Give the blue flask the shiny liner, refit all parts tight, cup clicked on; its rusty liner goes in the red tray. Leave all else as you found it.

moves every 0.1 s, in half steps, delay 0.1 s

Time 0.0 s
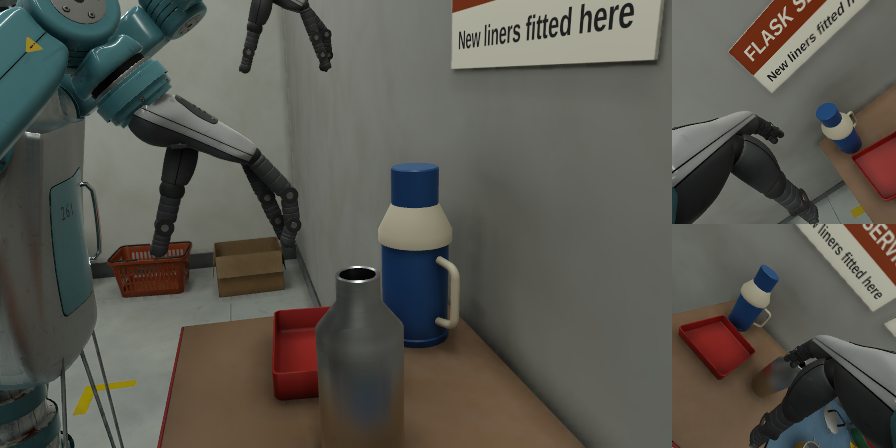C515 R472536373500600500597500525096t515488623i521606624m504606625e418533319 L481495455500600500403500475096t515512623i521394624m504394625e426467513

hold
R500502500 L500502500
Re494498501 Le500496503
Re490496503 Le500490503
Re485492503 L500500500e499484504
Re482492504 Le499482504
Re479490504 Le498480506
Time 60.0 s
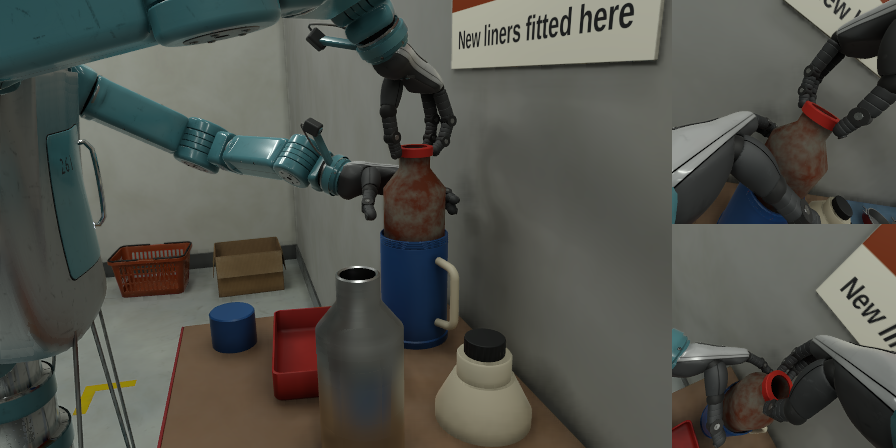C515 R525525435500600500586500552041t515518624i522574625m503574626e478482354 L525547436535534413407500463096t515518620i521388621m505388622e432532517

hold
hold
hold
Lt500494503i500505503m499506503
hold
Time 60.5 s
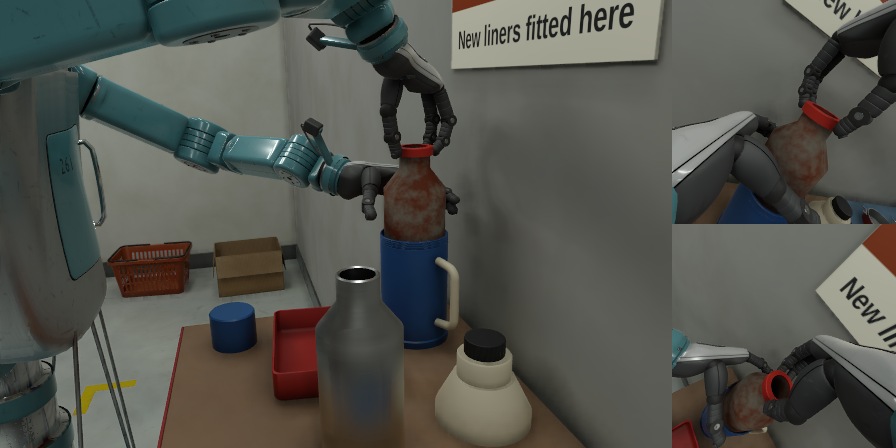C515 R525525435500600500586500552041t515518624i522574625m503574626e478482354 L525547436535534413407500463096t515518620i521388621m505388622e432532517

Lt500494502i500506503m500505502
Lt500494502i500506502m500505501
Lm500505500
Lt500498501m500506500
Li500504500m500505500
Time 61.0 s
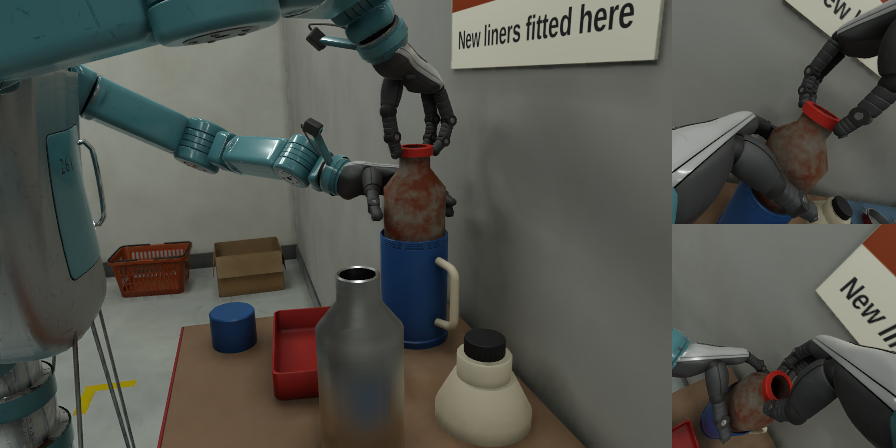C515 R525525435500600500586500552041t515518624i522574625m503574626e478482354 L525547436535534413407500463096t515510624i521397625m504397625e432532517

Lt500498500i500507500m500506500
Lt500494500i500507500m500505500
Lt500494500i500507500m500505500
Lt500494500i500507500m500505500
Lt500494500i500501500m500501500
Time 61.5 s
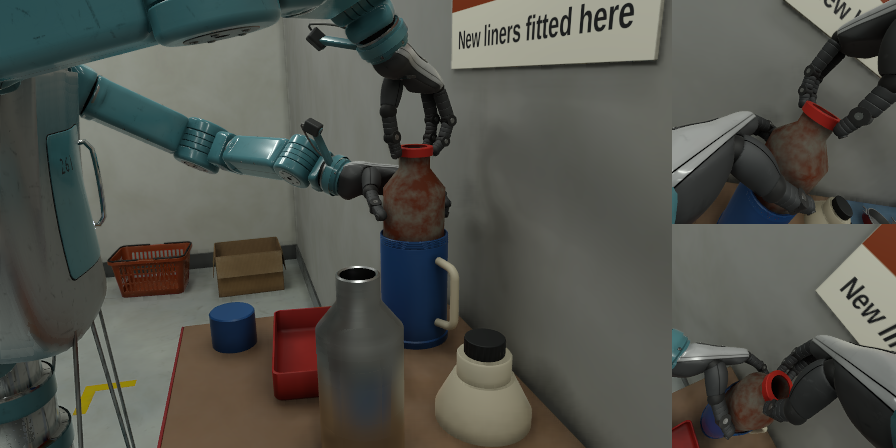C515 R525525435500600500586500552041t515518624i522574625m503574626e478482354 L525547436535534413407500463083t515504624i521406625m504405625e432532517

Lt500491501i500506501m500503500
Lt501475501i500517501m500508500
Lt502460497i499528499m500514499
Lt502457496i499530498m500516499
R500498500 Lt502456495i499531498m500517499
R500494500
R500488500
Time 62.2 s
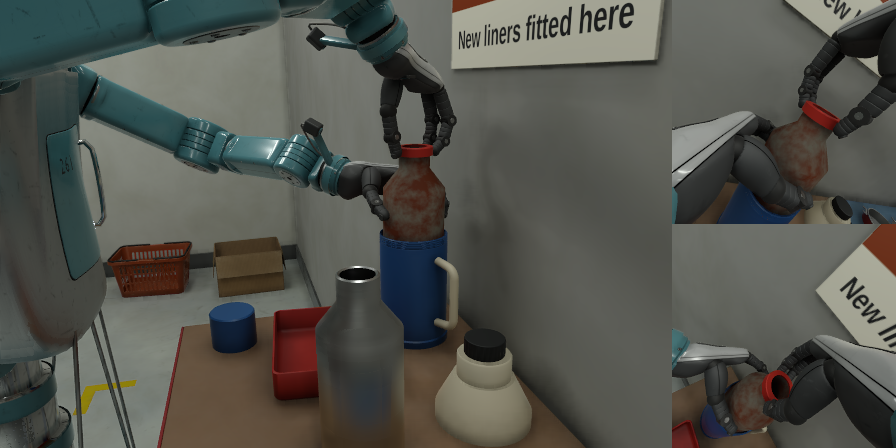C515 R525525435500600500586500552041t515518624i522574625m503574626e478482354 L525547436535534413407500463078t515500624i521408625m504407625e432532517

R500484500
R500480500
R499476502
R500474503
R502470501
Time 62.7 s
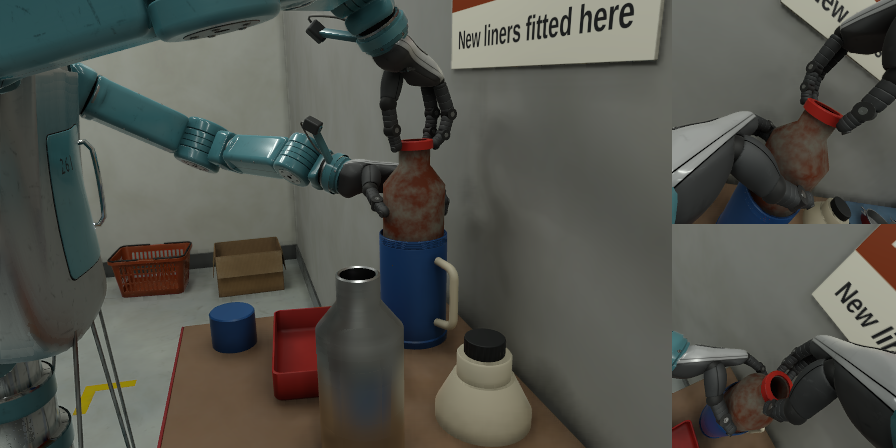C515 R525522435500600500586500552041t515517624i522574625m503574626e477481354 L525546436535534413407500463078t516501625i522408625m504407625e432531517

R501476498
R498486499
R498492499
hold
R500498500
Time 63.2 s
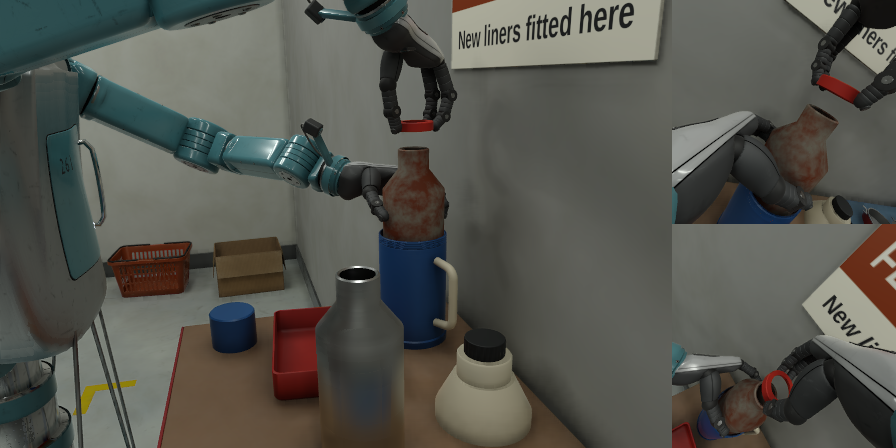C515 R525516435500600500586500552041t515518624i522574625m503574626e477478355 L525547436535534413407500463078t514501624i521408625m503407625e432532517

hold
hold
hold
R498488496500502500500
R496474492
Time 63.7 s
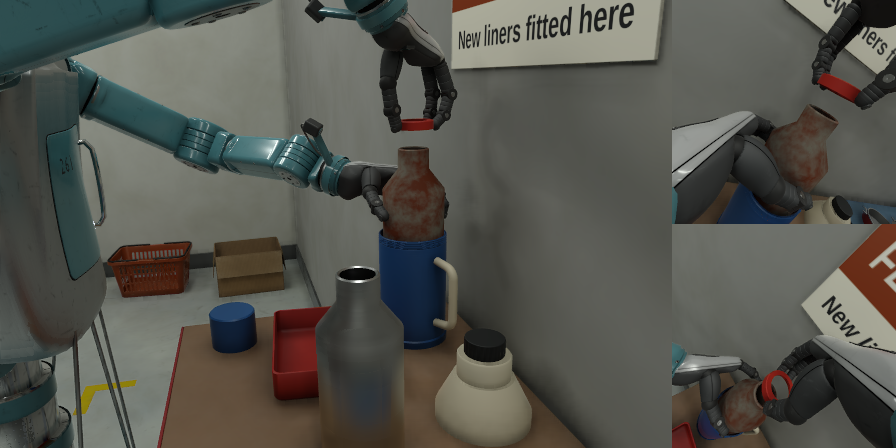C515 R525516435500600500586500552041t515518624i522574625m503574626e477478355 L525547436535534413407500463078t514501624i521408625m503407625e432532517

R490468474
R483472451500502500500 L500496500
R475484425e474494429 L500484500e506486505
R469498407500502500500e464502413 L500468500500498500500e507478508
R465512399500504500500 L498444499500492500500e509476507
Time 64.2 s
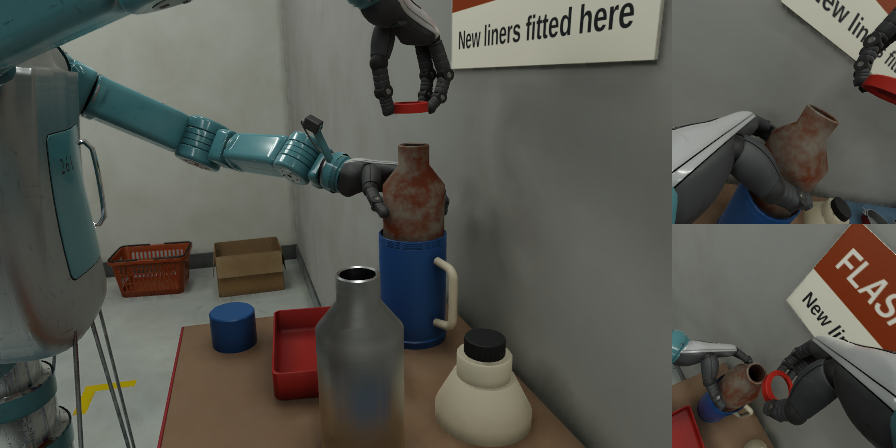C515 R521510423501600500587499550041t515518624i522574625m503574626e474476346 L525545436535534413407500463078t514501624i521408625m503407625e432531517

R465518399 L498424499500488500500e512474504
R467526400499504502500 L498412499500486500500e516470502
R465530402 L497412498500486500500e517466498
R466536404499504502500 L485420490500486500500e517472495
R467540406 L470426484500486500500e513478490
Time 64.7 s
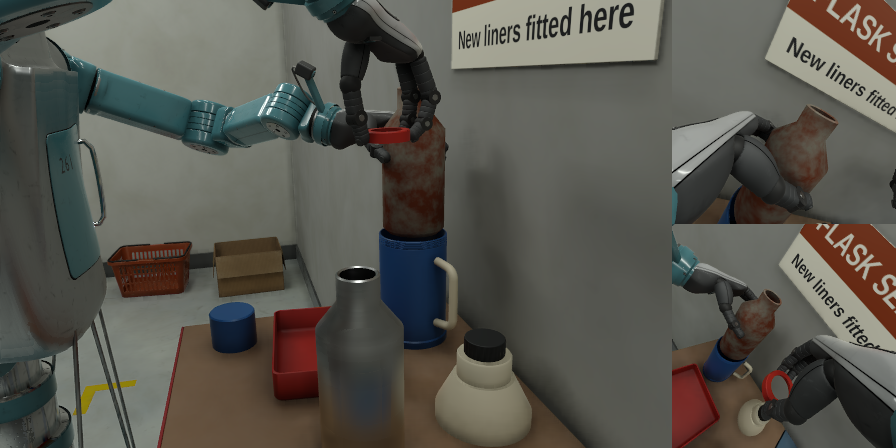C515 R512516396501600500588499547041t515518624i522574625m503574626e460482322 L525524436545534417412500452078t514501624i521408625m503407625e435523518

R469548407499504502500 L447450471500486500500e508496483
R470552412 L425474459500484500500e505514474
R474560426 L415510453500484500500e500534464
R482562442500502500500 L413538452500482500500e493548457
R490552467500504500500 L422562457500482500500t504456494i499530497e486556453
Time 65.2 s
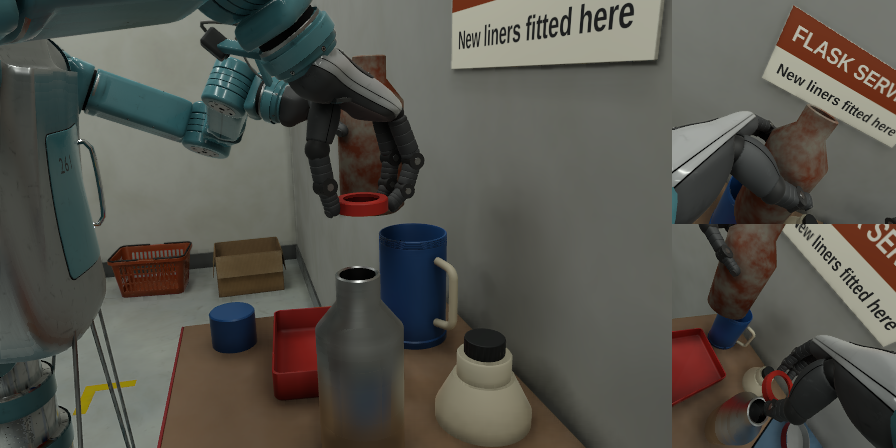C515 R504530374501600500589499545041t515518624i522574625m503574626e440491306 L508518427556534425420500440078t514501624i521408625m503407625e437524513

R496538486 L433578462500482500500e479560453
R498520499 L448594472500484500500e472560458
L462600478500484500500e468558462
L474600485500484500500e466554466
R500500500 L483592489500484500500e454560464
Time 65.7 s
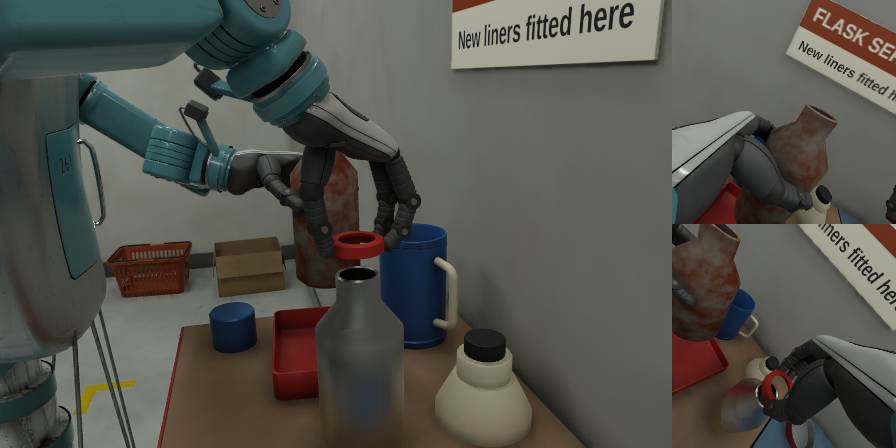C515 R503537371501600500590500544041t515518624i522574625m503574626e435493303 L493543419569534436432500427078t515501624i520408625m503407625e430542500

L491570495500488500500e461548472
L497544498500494500500
L498520499
L500508500500498503500
hold
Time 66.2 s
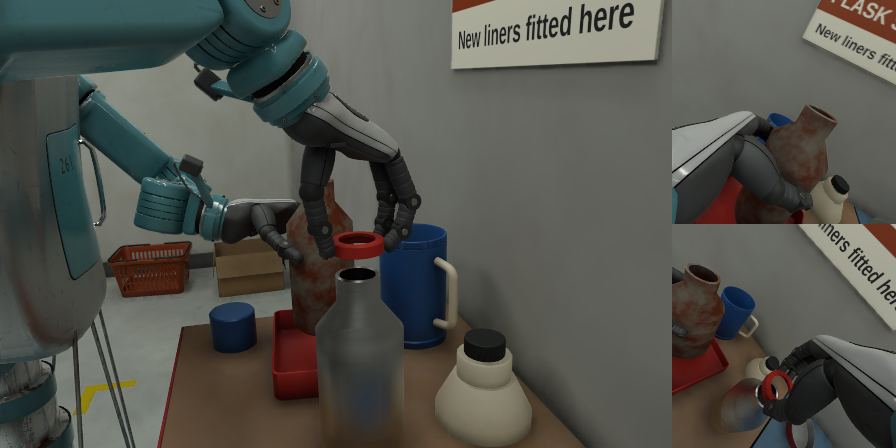C515 R503537371501600500590500544041t515518624i522574625m503574626e435493303 L492554418573534440437500423078t515501624i520408625m503407625e424549496

L500498500500500500500
Ri498474492m502484495
hold
hold
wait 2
R500508500 L500512500e487512497
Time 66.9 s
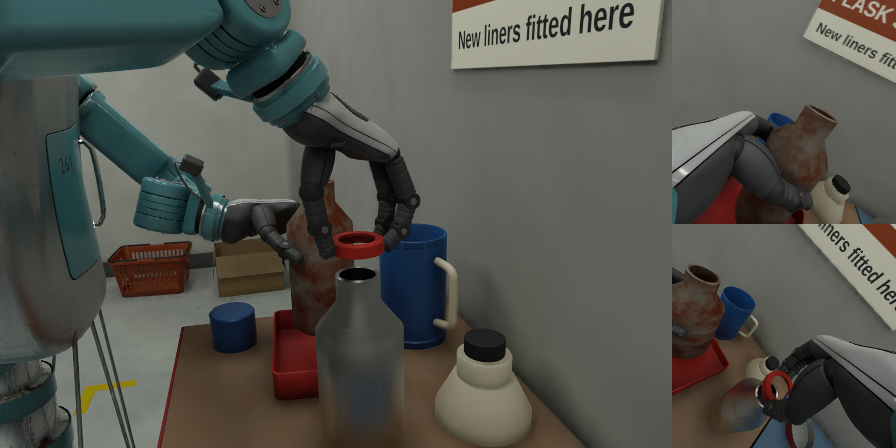C515 R503537371501600500590500544042t515517624i521574625m505574626e435493303 L492554418573534441437500422078t515501624i520408625m503407625e424549495

R499518502 L500526500e474522495
R497522500 L500540500
R497520500 L500546500
R500516500 L499542502
R500514500 L499530502e482516496
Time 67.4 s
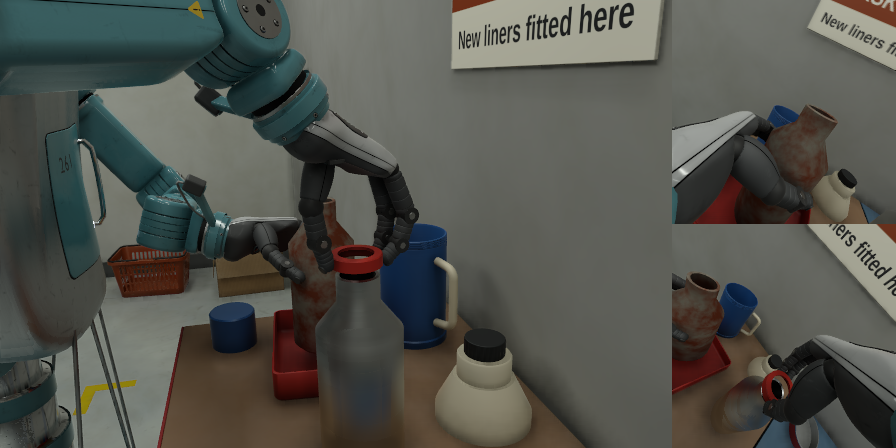C515 R503541371501600500590500544042t515517624i521574625m505574626e435493303 L492563418573534441437500422078t515501624i520408625m503407625e418553494

R500510500 L500516500e482516494
R500508500 L498510499e485512493
L498504499e491506495
L500504500
hold
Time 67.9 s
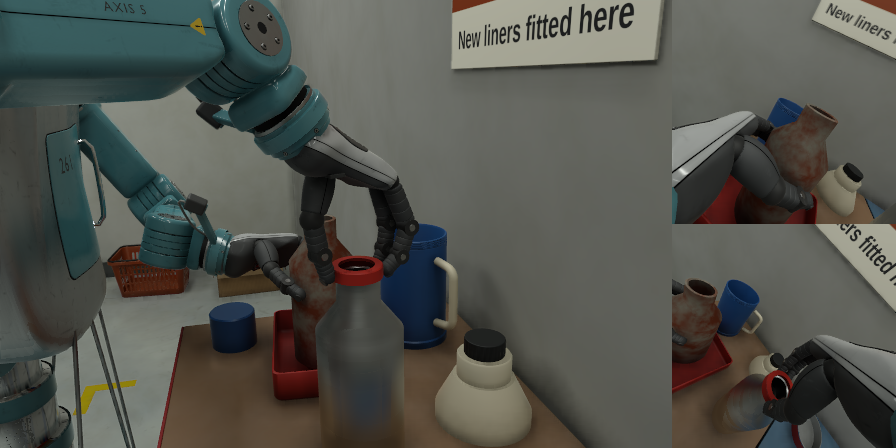C515 R503543371501600500590499544042t515517624i521574625m505574626e435494303 L492566418573534441437500423078t516501624i521408625m503407625e415556493

R500502500
hold
Rt505540486 Lt501455495m501515499
hold
R500506500
R500510500
R500514500
R500520500
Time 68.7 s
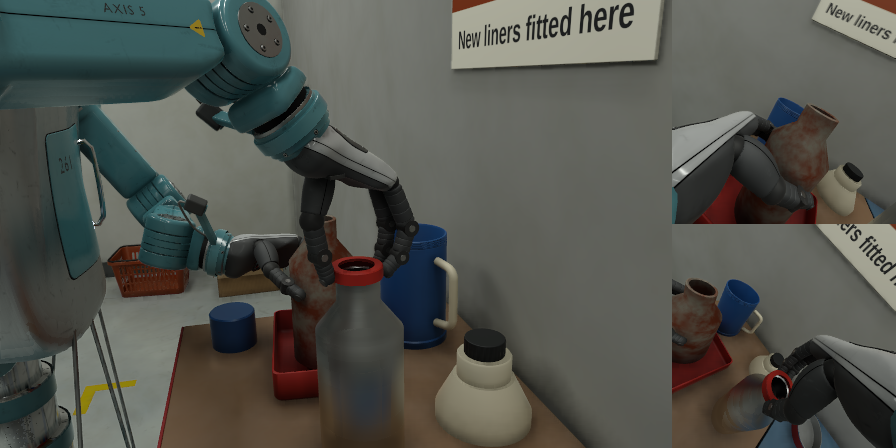C515 R503544371501600500590499544042t515517624i521574625m505574626e435494303 L492566418573534441437500422078t516501624i521408625m504407625e415556493

R500524500
R498526499
R498524499
R498524499
R498518499
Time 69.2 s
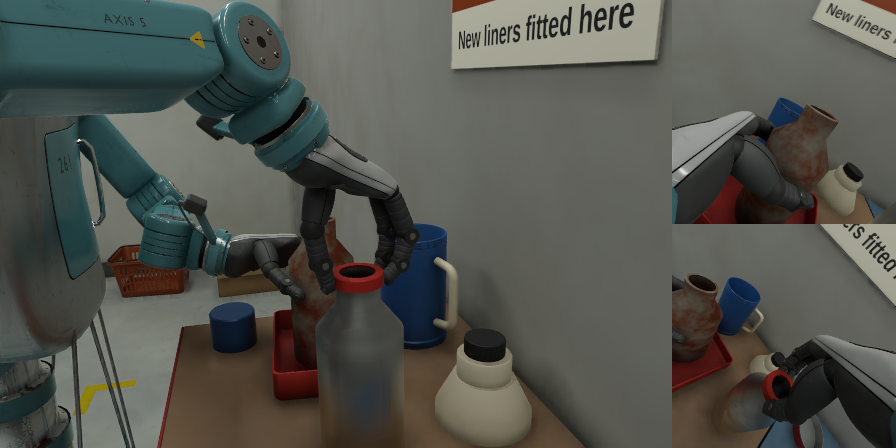C515 R503546371502600500590498544041t515517624i521574625m505574625e435494303 L492566418573534441437500422078t516501624i521408625m504407625e415556493

R498508499
R498498499
R498490499
R500484500
R502480501
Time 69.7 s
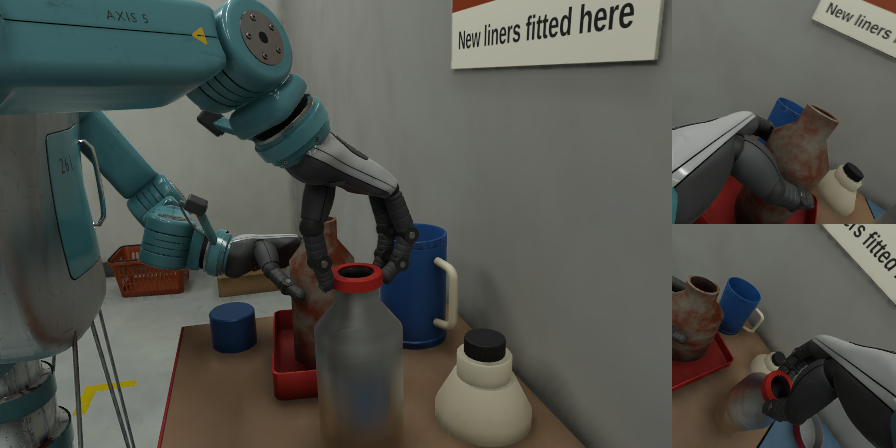C515 R503544371500600500590500544042t516517624i521574625m505574625e435494303 L492566418573534441437500422078t516501624i521409625m504407625e415556493

R502486501
R500492500
R500496500
Rt502540486m500485495 Lt500455495m501515499
hold
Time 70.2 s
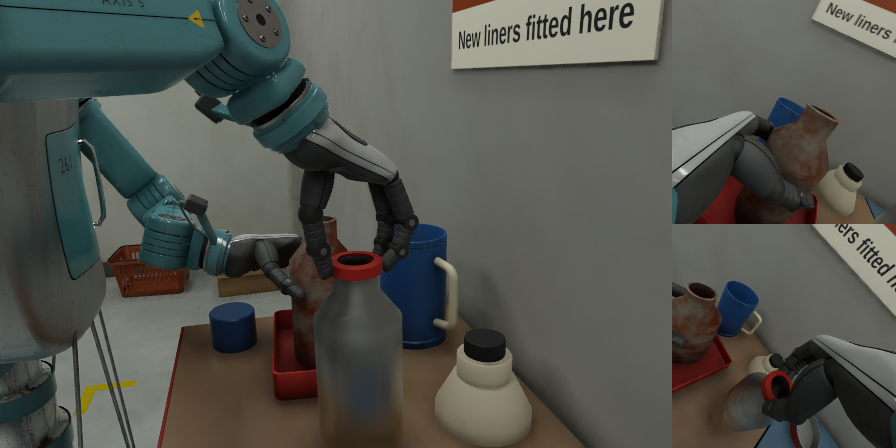C515 R503542371501600500590500544041t516517624i521574625m505574625e435494303 L492566418573534441437500422078t516501624i521409625m504407625e415556493

hold
hold
hold
hold
hold
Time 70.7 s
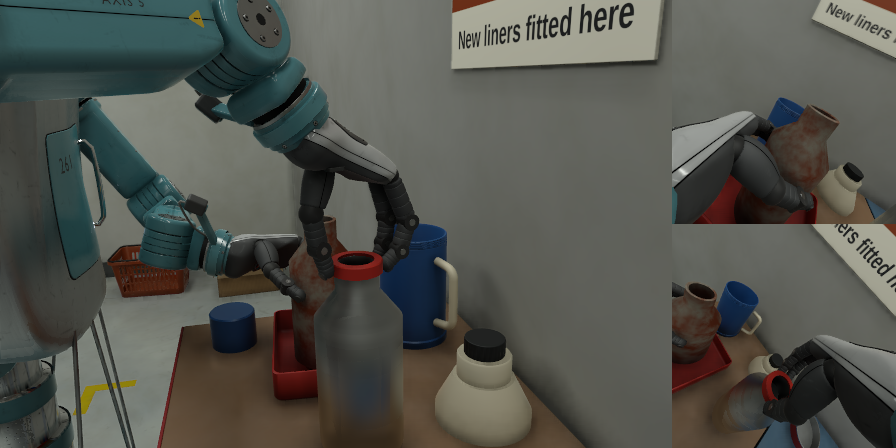C515 R503542371501600500590500544041t515517624i521573625m504574625e435494303 L492566418573534441437500422078t515501624i521409625m505407625e415556493

hold
hold
Lt500477500i499515500m500508500
Lt501500500i500500501m500501500
Lt500501500i500499500m500499500
L500500500t500501500i500499500m500498500
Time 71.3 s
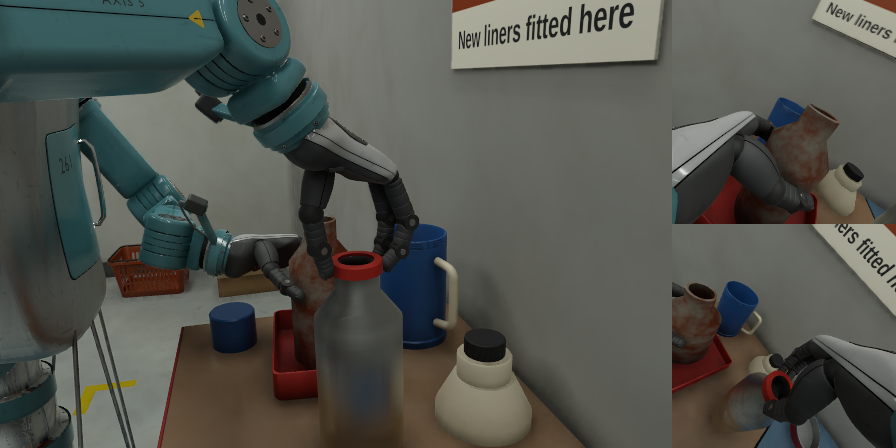C515 R503542371501600500590500544041t515517624i521573625m504574625e435494303 L492566418573534441437500422080t515503624i522408625m505407625e415556493

Lt499500500i500498500m500498500
R500496500 Lt500501500i500497500m500497500
R500486500 Lt500505500i500491500m500492500
R502470501 L499498502t500512498i500487498m500487499
R504442508500498500500 L491498508t500514494i499485494m500484495
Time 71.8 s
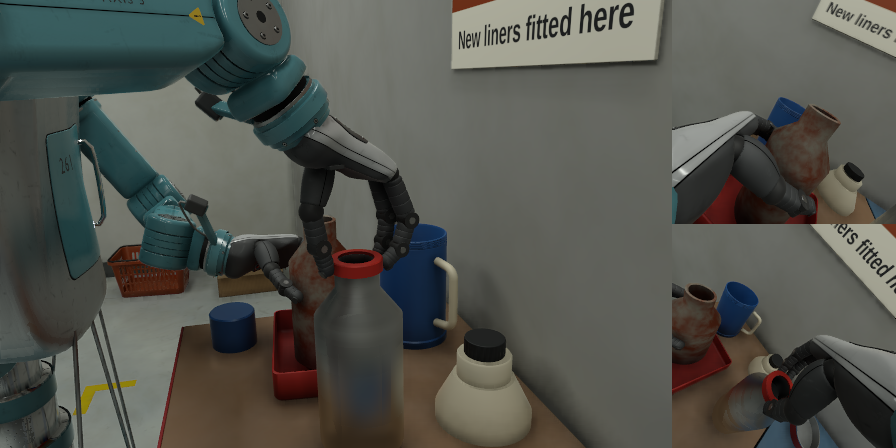C515 R503540371500600500590500544041t515517624i521573625m504574625e435493303 L492566418573534441437500422095t515509624i522399625m505399625e415556493

R507420521 L478496518500502500500t500513494i499488493m499487494
R512412540500498500500 L461492533500510500500
R518414558500498500500 L450492547500514500500e478500577
R524420570500496500500e571460546 L452492554500516500500e476492585
R525428575 L464492556500516500500m500499500
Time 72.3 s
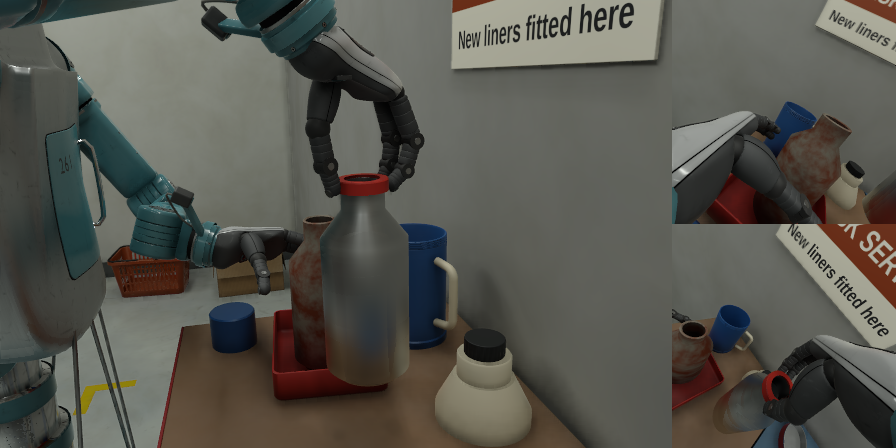C515 R505522378500600500589500545041t515517624i521573625m504574625e444489308 L485565425569535437433500426096t515523618i521385618m504384619e411557504

R527436579500498500500 L489496565500516500500t500499499e466486582
R529442586500496500500 L517502575498516499500e470478583
R531448590 L545508579498520499500e478470580
R532452592500498500500 L563508578500522500500e485466567
R531456593500498500500 L574510574500522500500e493468548
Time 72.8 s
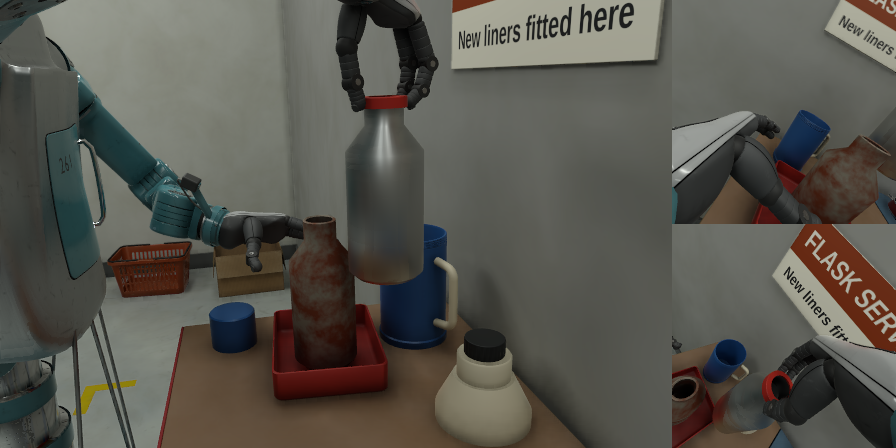C515 R514504403500600500588500548041t515517624i521573625m504574625e465476330 L486565444557534425420500439096t515522617i521384618m504383619e404550529

R531462593501496498500t505540486 L579510567500520500500
R531472596 L585510557500520500500
R533482594501498498500 L589510545500520500500
R530498582500498500500 L583508524500518500500
R522512563e515496558 L568506505500516500500
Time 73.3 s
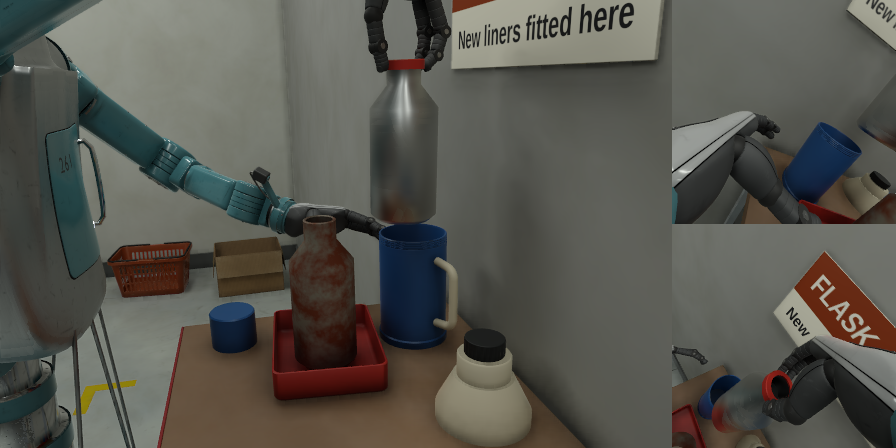C515 R521496426500600500587500550041t516517624i521574625m504574625e473470349 L506568458543534416411500454096t515522617i521384618m504383619e409542534

R512520537501498498500e508498532 L544504486500512500500
R506522518 L525502481500506500500
R501516506 L510502485
R499506502 L503500492
R500500500
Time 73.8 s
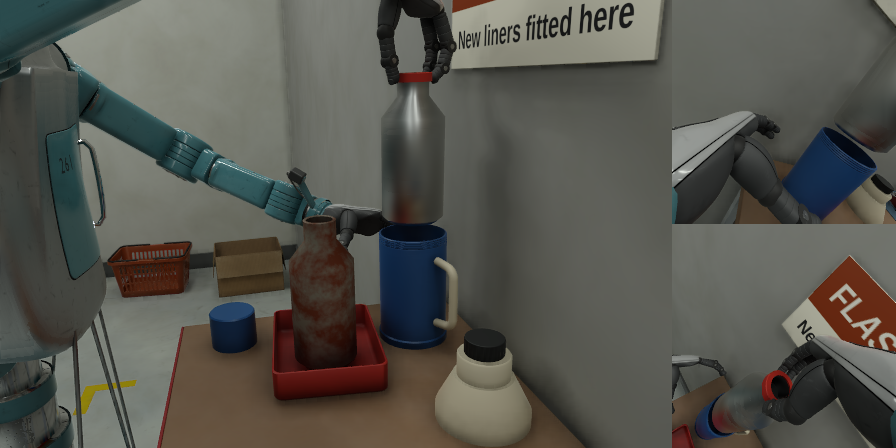C515 R525501435500600500586500551041t516517624i521574625m504574625e476471358 L516569457535534413407500463096t515522617i521384618m504383619e419538529

hold
L500500500
hold
L500500500500502500500
R500500500 L500500497t500498501i500502501m500502501
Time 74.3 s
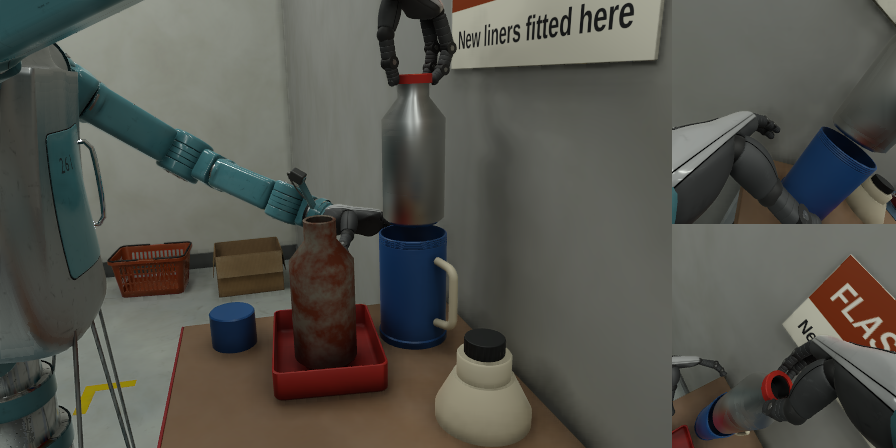C515 R525501435500600500586500551041t516517624i521574625m504574625e476471357 L516569456535534413407500462096t515522617i521384618m504383619e419538529

R500508497t503540486 L506502487i500501500
R500516497 L512504471t500491504i500505502m500504501
R501522496 L520506452t500499501i500499500m500501500
R500524497 L524506437t500495502i500503501m500502500
R501528498 L525506433t500489503i500507502m500505501
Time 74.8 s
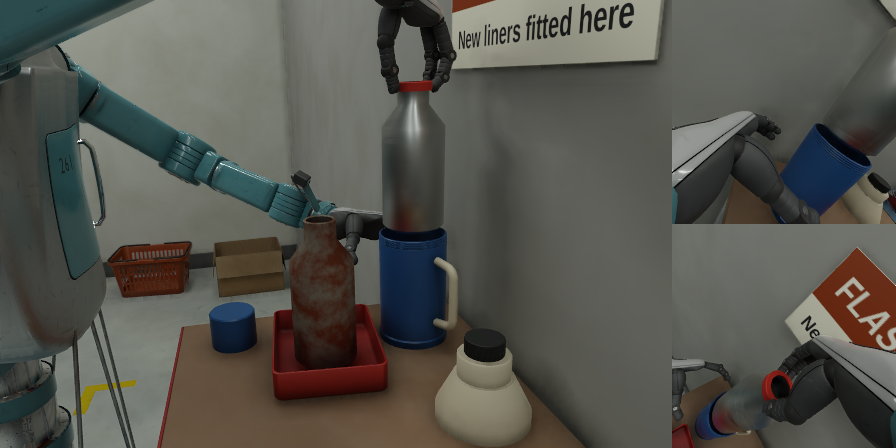C515 R525504435500600500586500551041t516517624i521574625m504574625e476473356 L519569451534534412407500463096t515517620i521387619m504386620e422539524

R500534500 L524502437t500502499i500499500m500499500e529500444
R499550502 L520500452t500507497e525496456
R499568502 L514500466e516496467
R502582501 L508500481
R500588503
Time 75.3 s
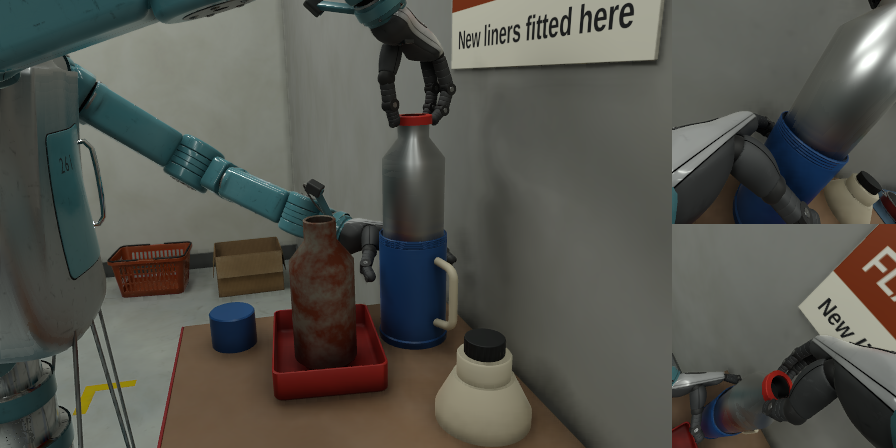C515 R525519435500600500586500551041t516517624i521573625m504574625e477480354 L525570436534534412407500463096t515520618i521386619m504386620e429539510

R500588503
R499582502e504534498 L500500500
R499566502e503524502
R499544502
R499524502
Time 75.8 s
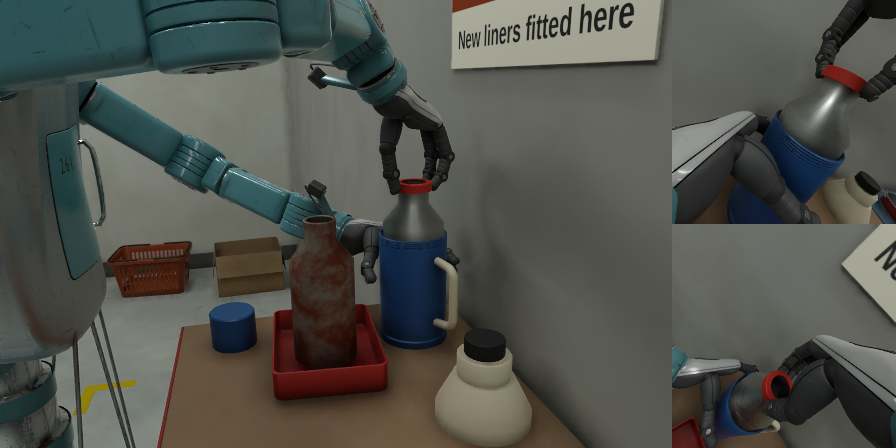C515 R525539435500600500586500551041t516517624i521573625m504574625e478488354 L525570435535534413407500463096t515520618i521386619m504386620e429539510

R500516500t502540486
hold
R500504500
hold
hold
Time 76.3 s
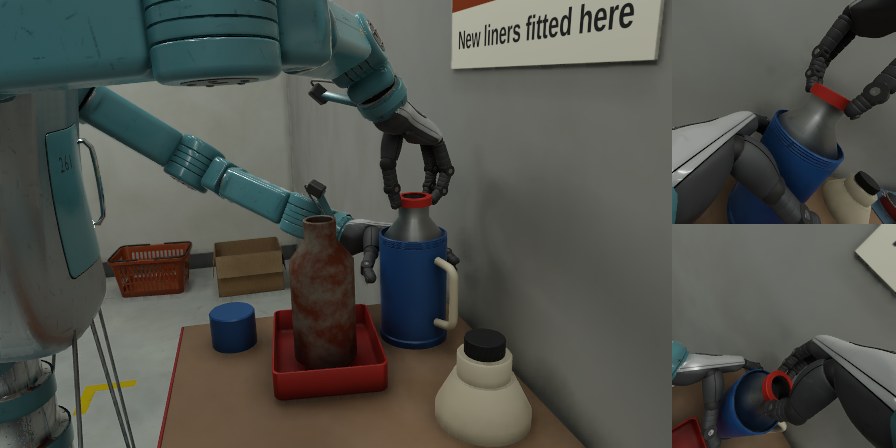C515 R525542436500600500586500551041t515517624i521573625m504574625e478490354 L525570435535534412407500463096t515520618i521386619m504386620e429539509

hold
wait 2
Rt501521496i499487497m500492498 Lt500496503i500504503m500504503
Rt501500500i500499500m500499500
Rt500499500i500501500m500501500 Lt500497502i500506504m500505503
R500502497t500499500i500502500m500502500 Lt500495503i500508504m500505503
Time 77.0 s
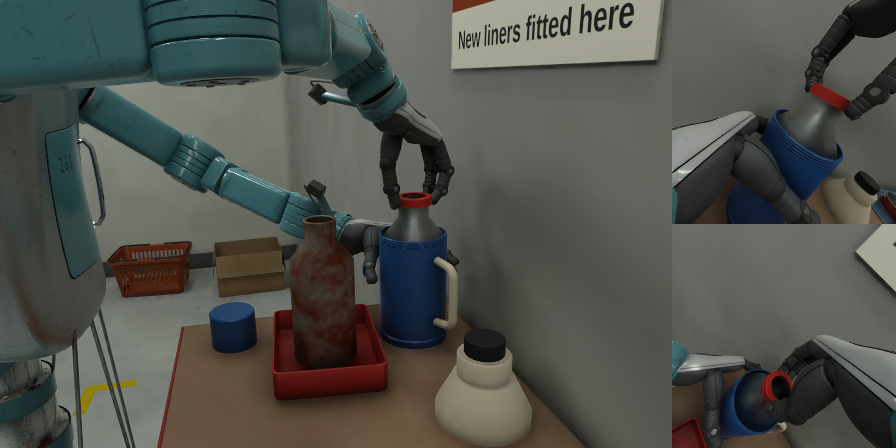C515 R525542436500600500586500551045t515515624i521574625m504575626e478490354 L525570435535534412407500463096t515517620i521389622m504389623e429539509

R498500499t500499500i500502500m500502500 Lm500505502
R500498500t500499500i500502500m500503500 Lt500495502i500501500m500505501
R502486501500498500500t500493500i500508500m500507500 Lt500499500m500505500
R501474498500494500500t501488499i500513500m500512500 Lm500505500
R501460493500486500500t501486500i500516500m500515500 Lm500505500
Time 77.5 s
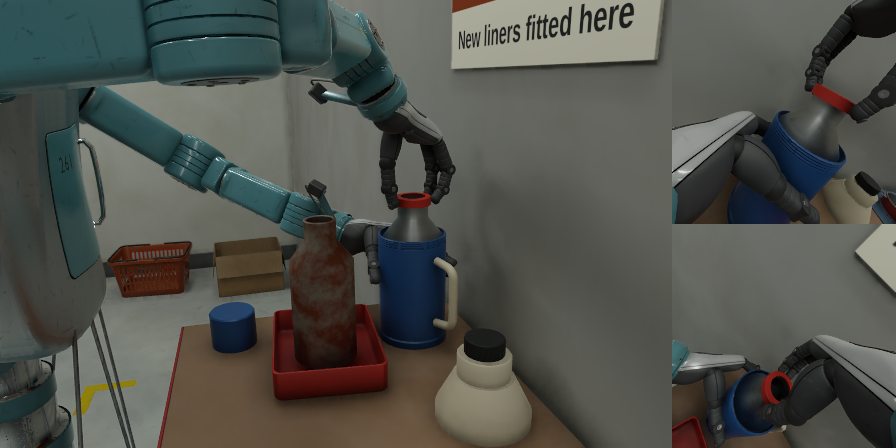C515 R525541436500600500585500552056t515510624i521581625m504581626e478489354 L525570435535534412407500463096t515515622i521394624m504397625e429539509

R502452484500480500500t500489500i500513500m500513500 Lm500505500
R510464465500474500500t500494500i500507500 Lm500505500
R516482444500470500500i500502500 Lm500505500
R520502426500468500500 Lm500505500
R519516421500466500500e480514448 Lt500492502i500506502m500502500
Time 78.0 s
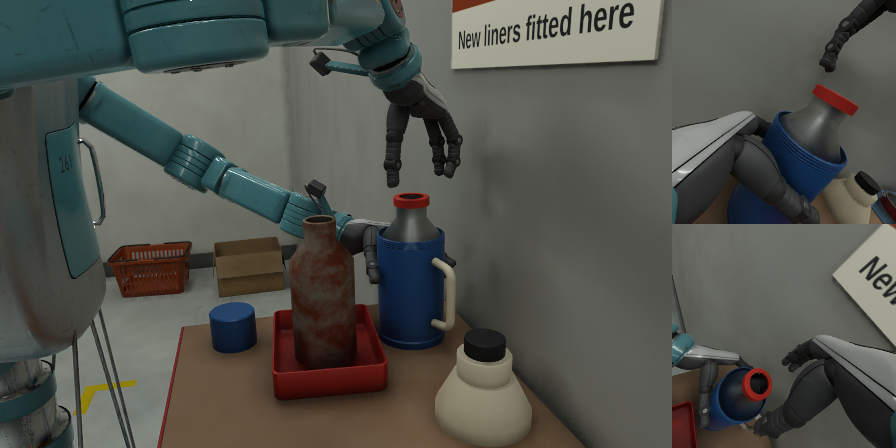C515 R527533426500600500572500570084t515497624i521596626m504596626e475489344 L525570435535534412407500463096t515515622i521395624m504404625e429539509

R519526421500464500500 Lt500476505i500516504m500507500
R519530421500464500500t500501500 Lt501461504i499526505m500513500
R519536424500464500500 Lt501458502i499528504m500516499
R519540424498464499500 Lt501458502
R518544428498462499500
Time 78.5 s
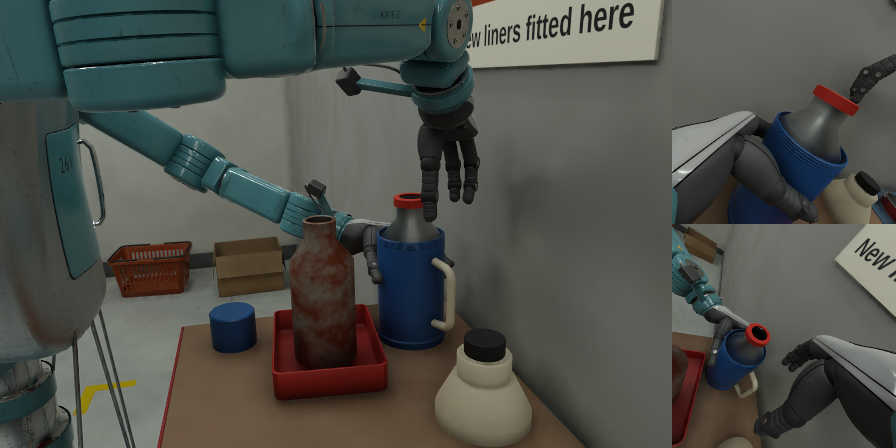C515 R532540406500600501546500589083t515498624i521596626m504596626e470495335 L525570435535534413407500463094t515511623i521398625m504405625e429539510

R517548430498462499500
R516552434500462500500
R517558440500464500500
R514562450498466499500
R510560462498468499500
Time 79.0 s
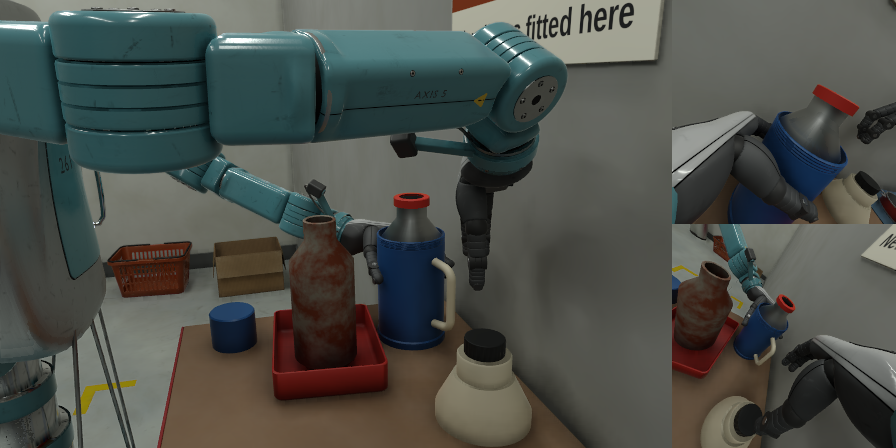C515 R537554388500600501514499599083t515498624i521596626m504596626e472504338 L525570435535534412407500463094t515511623i521398625m504405625e429539510

R505546478498476499500
R503530492498486499500
R501516498498494499500
R500508500
hold
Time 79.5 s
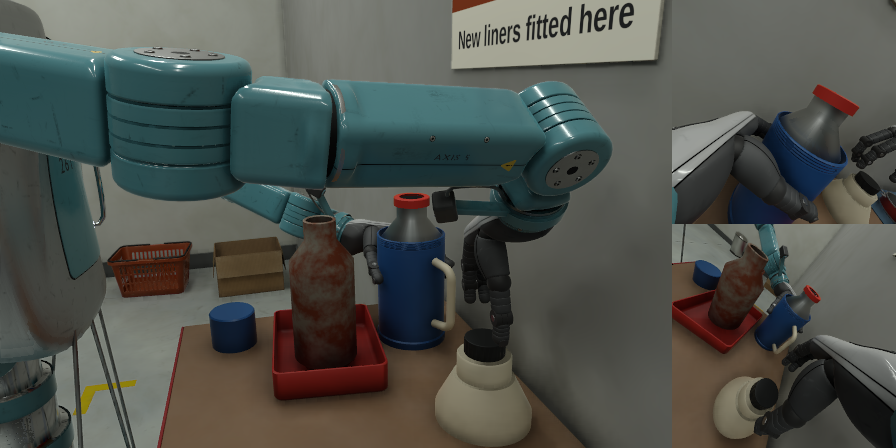C515 R538563384500600500498500600083t515498624i521596626m504596626e474507343 L525570435535534412407500463094t515511623i521398625m504405625e429539510

hold
hold
R498512499t500506500i500496500m500496500
R497526498e500504500
R497546498t500506500i500496500m500496500
R501556498500500500500t500506500i500496500m500495500
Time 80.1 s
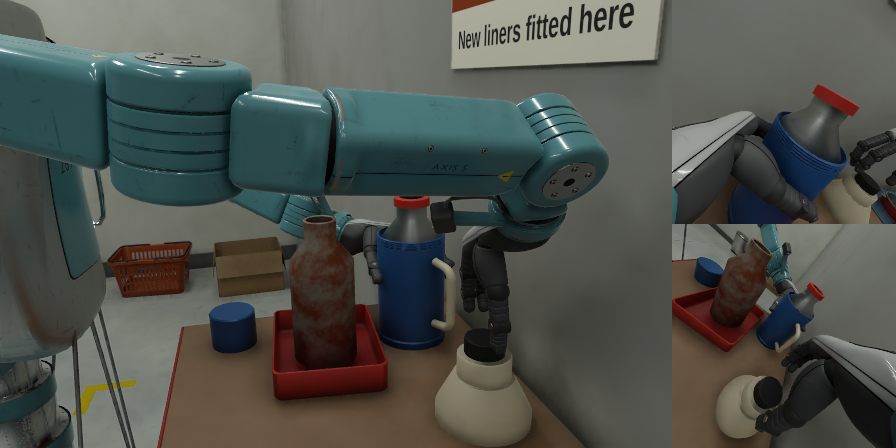C515 R537566384500600500499500600076t515502624i521593626m504593626e474508343 L525570435535534412407500463094t515511623i521398625m504405625e429539510

R500552500t500506500i500496500
R499536502t500505500i500496500m500495500
R500518500t500505500i500495500m500495500
Rt500505500i500495500m500495500
R500500500i500495500m500495500
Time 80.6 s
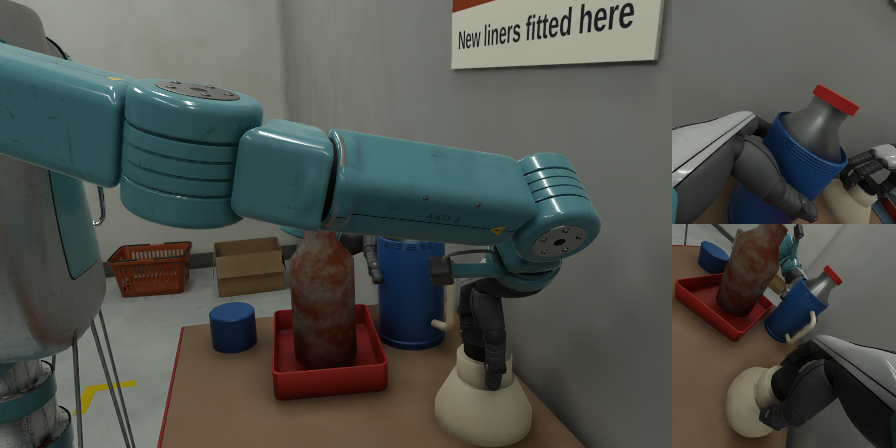C515 R537577384500600500499500600062t515510624i521587625m504586626e474513347 L525570435535534412407500463094t515511623i521398625m504405625e429539510

Rt500504500i500495500m500495500
Rt500504500i500499500m500495500
Rt500499500m500499500
Rt501514498i500491499m500495498
Rt502530494i499480497m500490497
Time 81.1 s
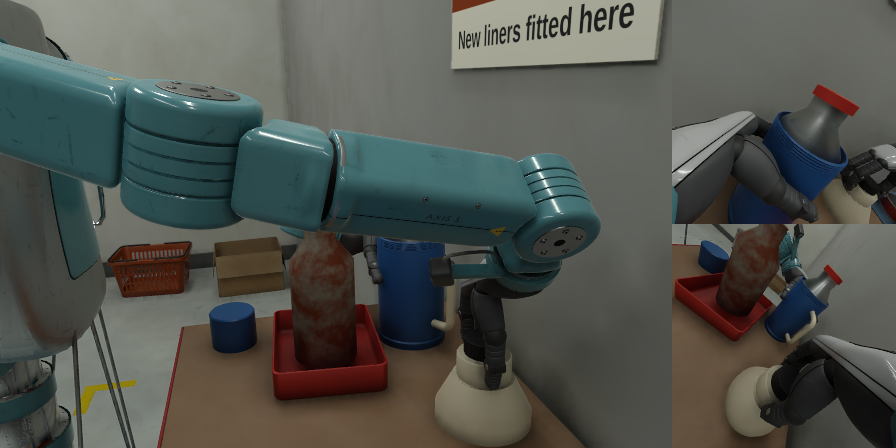C515 R537577384500600500499500600055t515512624i521583625m504581626e474513347 L525570435535534412407500463094t515511623i521398625m504405625e429539510

Rt503541488i499474494m500486496
R500498500t503539489i499475495
R500488500t503540487i499473494m501484496
R502470501500498500500
R500442503500494500500
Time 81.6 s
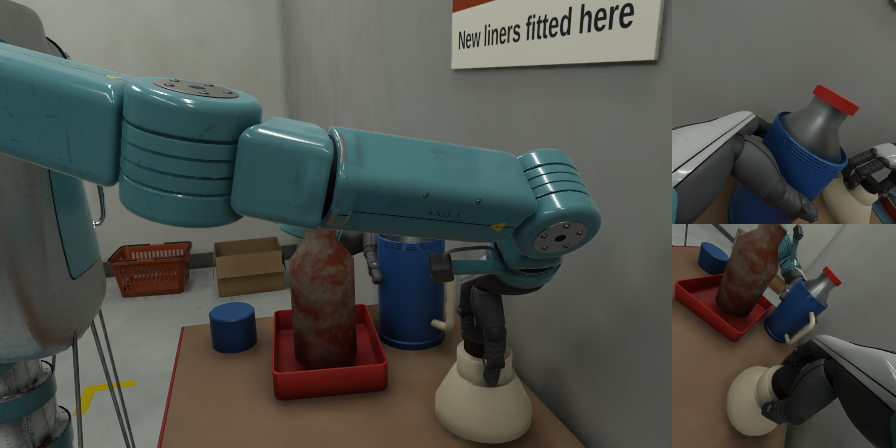C515 R537574384500600500498500600050t516516624i521580625m504580625e474511346 L525570435535534412407500463094t515511623i521398625m504405625e429539510

R498418506500492500500
R496404515500492500500
R494398523500490500500e508450496
R492400532500488500500e509450505
R489402540502490501500e511454511
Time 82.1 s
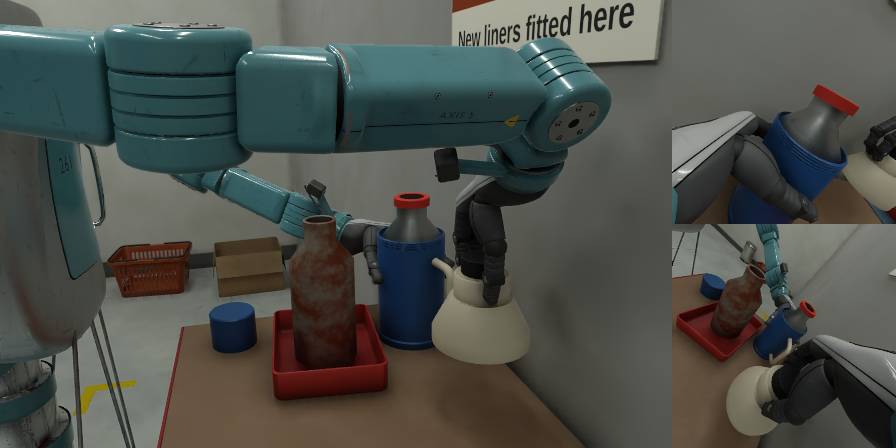C515 R536549388501600500489500599050t516516624i521580625m504580625e475500344 L525570435535534412407500463094t515511623i521398625m504405625e429540510

R487406549502490501500
R485410554500490500500
R485414562500490500500
R484418566500490500500
R483424570499490502500
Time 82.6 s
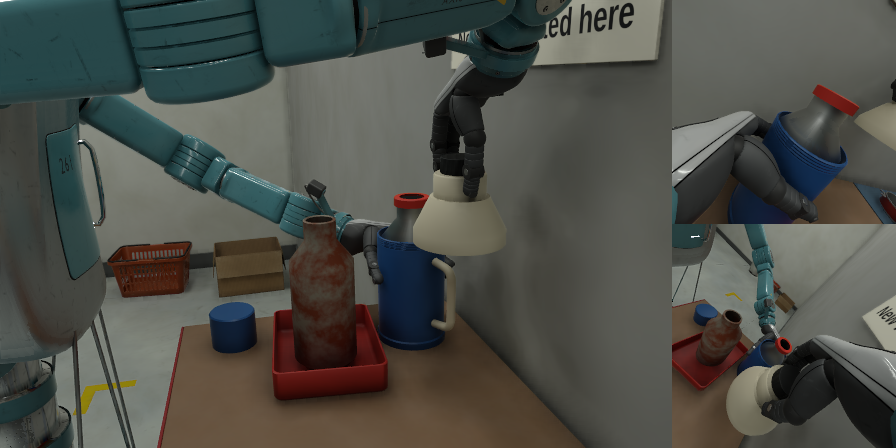C515 R533528402501600500481500598050t516516624i521580625m504580625e477491349 L525570435535534412407500463094t515511623i521398625m504405625e429539510

R481430576499488502500
R480440584502488501500e509462563
R479452588502490501500
R479472585501492498500t502540487m501484497
R479496578501492498500
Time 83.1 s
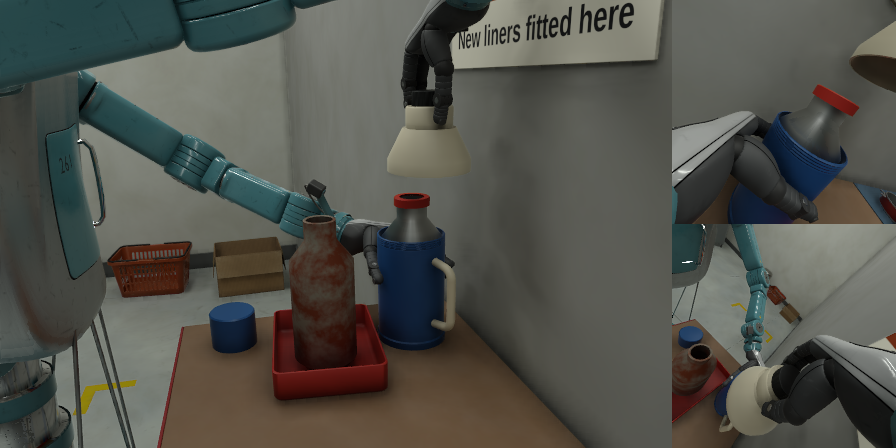C515 R527511425500600500471500596050t516516624i521580625m504580625e480481367 L525570435535534412407500463094t515511623i521398625m504405625e429539510

R485528557500492500500
R492554537500492500500
R496562518500494500500
R498560506500494500500
R502558501500494500500e500524497
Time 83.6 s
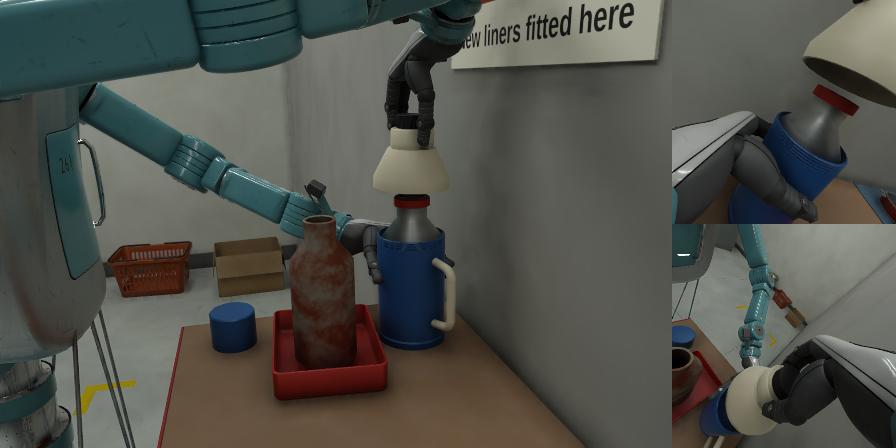C515 R524523435500600500465500593050t515516624i521580625m504580626e481488372 L525570435535534412407500463094t515511623i521398625m504405625e429539510

R500556500500494500500 Lt501460502i499526503m500515499
R500544500
R500532500500496500500
R501516498
R500508500
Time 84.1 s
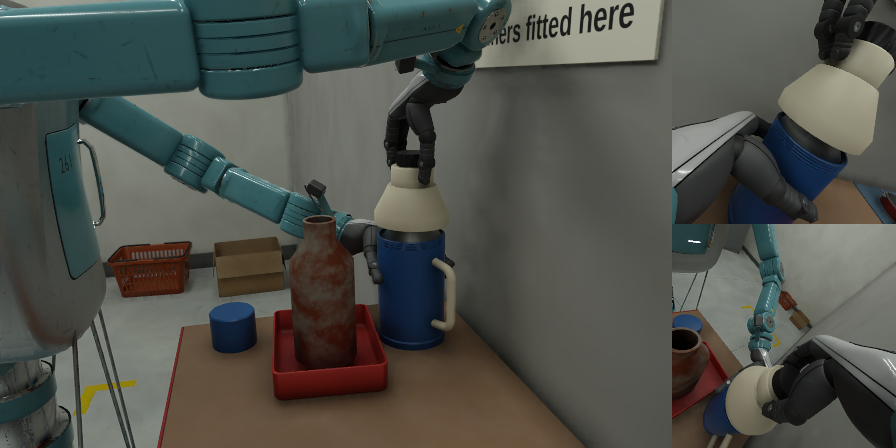C515 R524534435500600500461501592050t515516624i521580625m504580626e481493372 L525570435535534412407500463094t515511623i521398625m504405625e429539510

hold
hold
hold
R501506498 L500502500
R502514497 L500504500
R502520497
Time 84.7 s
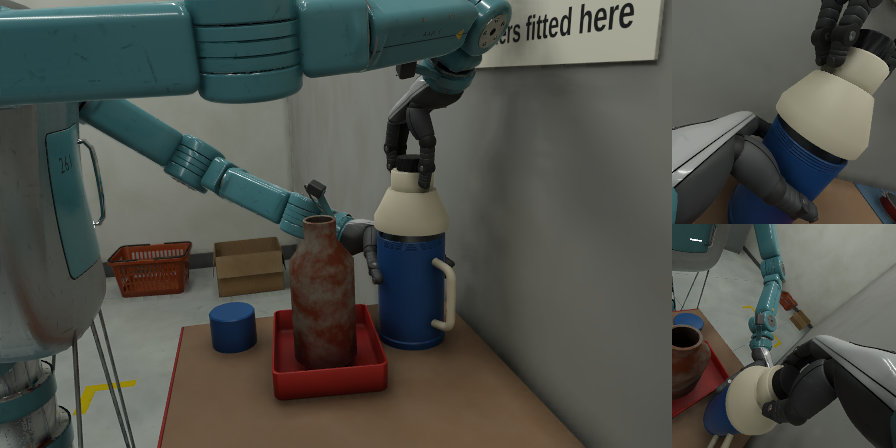C515 R524535434500600500461501592050t515516624i521580625m504580626e481493372 L525570435535534412407500463094t515511623i521398625m504405625e429539510

R501518498
R500516500
R500512500500504500500
R501510498500524500500
R504508498500548500500
